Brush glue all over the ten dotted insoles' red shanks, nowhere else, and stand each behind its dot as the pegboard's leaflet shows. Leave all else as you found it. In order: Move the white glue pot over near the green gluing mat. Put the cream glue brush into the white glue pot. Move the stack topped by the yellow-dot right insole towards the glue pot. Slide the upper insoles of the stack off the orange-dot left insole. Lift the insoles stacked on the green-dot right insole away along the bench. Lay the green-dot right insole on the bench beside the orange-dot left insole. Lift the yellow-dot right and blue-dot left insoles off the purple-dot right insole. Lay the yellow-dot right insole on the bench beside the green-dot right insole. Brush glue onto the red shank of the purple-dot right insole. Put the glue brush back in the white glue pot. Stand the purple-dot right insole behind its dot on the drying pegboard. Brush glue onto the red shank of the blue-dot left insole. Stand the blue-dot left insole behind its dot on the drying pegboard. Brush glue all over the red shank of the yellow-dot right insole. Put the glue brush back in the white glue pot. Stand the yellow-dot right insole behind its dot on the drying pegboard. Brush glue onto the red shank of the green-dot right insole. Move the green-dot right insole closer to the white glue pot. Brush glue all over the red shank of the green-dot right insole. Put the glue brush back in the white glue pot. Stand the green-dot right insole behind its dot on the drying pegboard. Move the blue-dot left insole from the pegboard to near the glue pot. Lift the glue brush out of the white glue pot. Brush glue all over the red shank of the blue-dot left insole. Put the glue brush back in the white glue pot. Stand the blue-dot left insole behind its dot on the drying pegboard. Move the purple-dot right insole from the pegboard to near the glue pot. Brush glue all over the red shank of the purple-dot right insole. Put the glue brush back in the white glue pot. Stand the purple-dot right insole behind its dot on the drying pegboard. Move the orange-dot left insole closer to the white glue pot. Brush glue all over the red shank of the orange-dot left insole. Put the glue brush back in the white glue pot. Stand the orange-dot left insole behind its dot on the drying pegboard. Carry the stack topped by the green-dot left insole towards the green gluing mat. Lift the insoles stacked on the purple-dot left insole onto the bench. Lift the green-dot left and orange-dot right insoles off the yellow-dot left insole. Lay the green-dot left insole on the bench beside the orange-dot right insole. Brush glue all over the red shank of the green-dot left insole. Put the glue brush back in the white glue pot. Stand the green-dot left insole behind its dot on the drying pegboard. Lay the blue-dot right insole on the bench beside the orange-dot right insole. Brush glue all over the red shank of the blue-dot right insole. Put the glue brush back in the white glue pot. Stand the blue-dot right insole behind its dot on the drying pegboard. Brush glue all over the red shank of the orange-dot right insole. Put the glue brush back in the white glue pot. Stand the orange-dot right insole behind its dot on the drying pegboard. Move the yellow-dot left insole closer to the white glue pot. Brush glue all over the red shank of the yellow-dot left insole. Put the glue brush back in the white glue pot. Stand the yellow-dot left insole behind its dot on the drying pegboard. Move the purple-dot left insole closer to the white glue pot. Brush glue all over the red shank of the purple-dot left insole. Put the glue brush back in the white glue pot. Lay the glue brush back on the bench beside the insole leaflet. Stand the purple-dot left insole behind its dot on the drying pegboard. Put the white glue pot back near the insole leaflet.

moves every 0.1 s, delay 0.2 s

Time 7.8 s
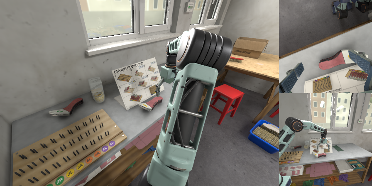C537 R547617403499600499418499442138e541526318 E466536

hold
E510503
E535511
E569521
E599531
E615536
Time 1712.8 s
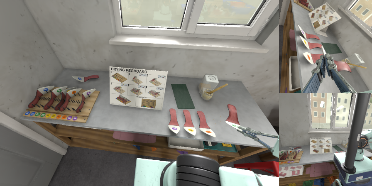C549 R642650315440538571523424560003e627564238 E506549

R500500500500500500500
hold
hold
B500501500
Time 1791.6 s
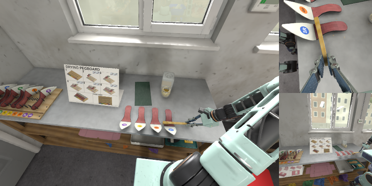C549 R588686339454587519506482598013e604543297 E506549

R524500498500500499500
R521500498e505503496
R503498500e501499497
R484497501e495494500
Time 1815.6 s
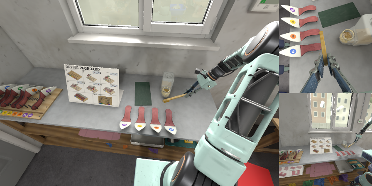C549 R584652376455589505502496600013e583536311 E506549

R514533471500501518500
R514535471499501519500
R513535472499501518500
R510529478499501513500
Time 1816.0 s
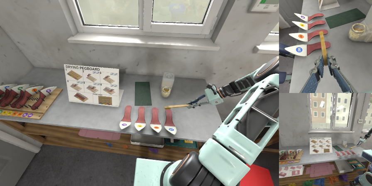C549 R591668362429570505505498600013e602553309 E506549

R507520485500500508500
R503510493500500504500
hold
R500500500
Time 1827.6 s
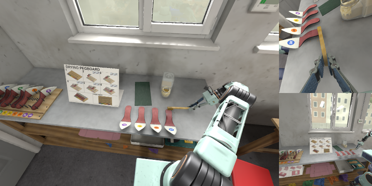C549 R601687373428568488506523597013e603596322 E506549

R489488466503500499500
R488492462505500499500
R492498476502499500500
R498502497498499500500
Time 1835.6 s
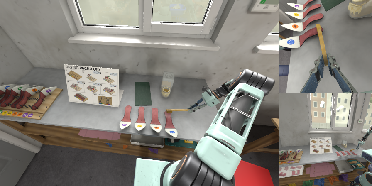C549 R598684364436576489506519598013e601575321 E506549

R501505512496499500500
R503505518497500500500
R508504518498500499500
R513504517
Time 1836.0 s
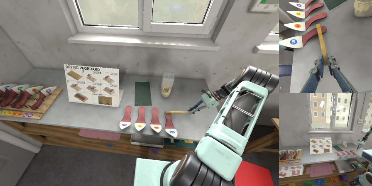C549 R597684362436576487505521598013e600571320 E506549

R512504516
R506504514
R502503514
R501503513501500499500
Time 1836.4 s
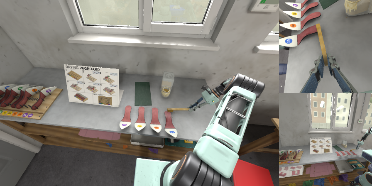C549 R601686369437576486505523597013e600581323 E506549

R498498500
R492490481
R489488467502500500500
R487492461504500500500
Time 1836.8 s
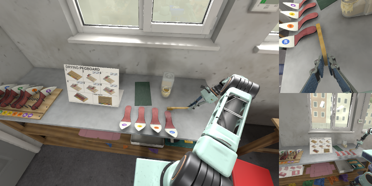C549 R601686373437576486505522597013e599585324 E506549

R491497474
R497501496499499500500
R502505512496499500500
R503506517496500500500
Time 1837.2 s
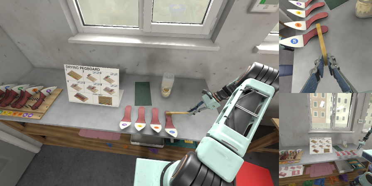C549 R596683360437577490506518598013e600566319 E506549

R507504518498500499500
R513504517499500499500
R512504516
R506504514
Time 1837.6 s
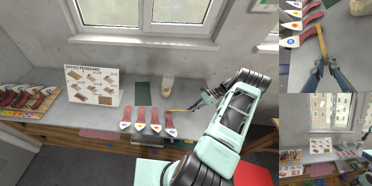C549 R599685367438577485505522597013e599575322 E506549

R502503514501500499500
R501503513
R498497500
R492490481
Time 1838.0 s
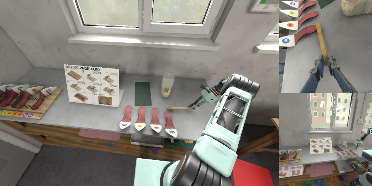C549 R601686373439578485505522597013e599584324 E506549

R489488467503501500500
R487492461505500500500
R491497474
R497502495498499500500
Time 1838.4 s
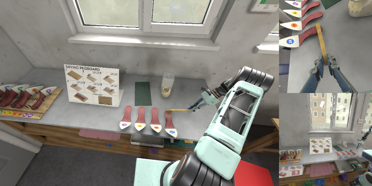C549 R598683364439578489506519598013e599573322 E506549

R501505511496499500500
R503505518496500499500
R508504519
R513504518499500499500
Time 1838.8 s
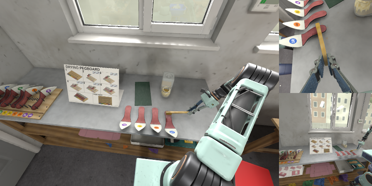C549 R596684362439578486505521598013e599569320 E506549

R512504516
R506504514
R502504514
R501503513501500499500
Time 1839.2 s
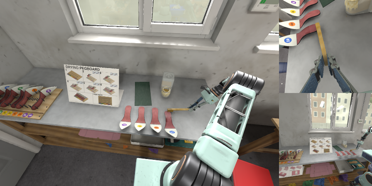C549 R601686370440579485505523597013e598579324 E506549

R498498500502500499500
R493489481503500500500
R493488479
R496494490
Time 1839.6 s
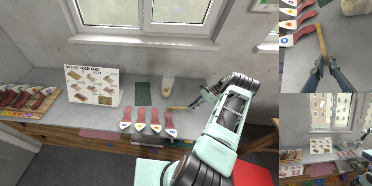C549 R600686371441579486505521598013e598582324 E506549

hold
hold
hold
R493501485501497500500
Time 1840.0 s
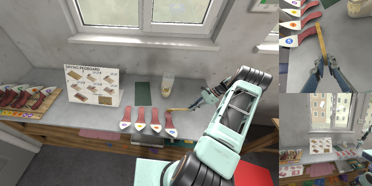C549 R599683367440579487505520598013e598572322 E506549

R486501473501494501500
R489501482500495500500
R496503499
R500505511497499500500
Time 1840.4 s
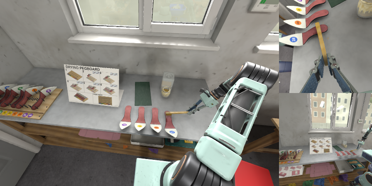C549 R595683361441579485500519598013e598568321 E506549

R502505517497500499500
R502504520498500499500
R502504519499500499500
R502505519
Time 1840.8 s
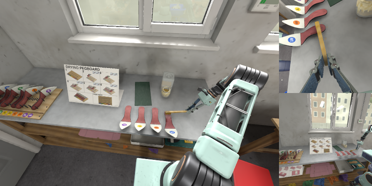C549 R595685366442579481499522597013e596572324 E506549

R502504516502500500500
R500497501503500500500
R498490482
R497489468502500500500e505461483
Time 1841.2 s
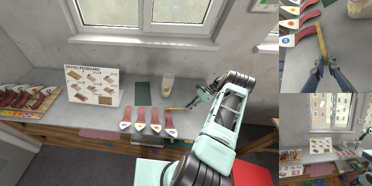C549 R596687372442579481498522598013e595581327 E506549

R497493464502500500500e508466482
R498499479500500500500
R500503499
R501505514497499500500
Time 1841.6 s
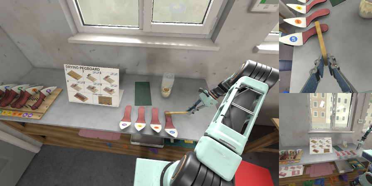C549 R595683360443580485500518598013e597566321 E506549

R502505519497499499500
R502505519497500499500
R502504519
R502504520500500499500
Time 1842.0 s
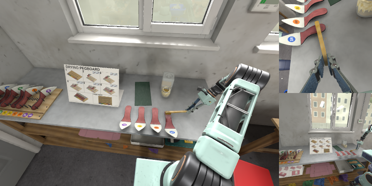C549 R595685366443580481498522597013e596571323 E506549

R501504517502500499500
R499497500503500499500
R498490481503500500500
R498489468503500500500
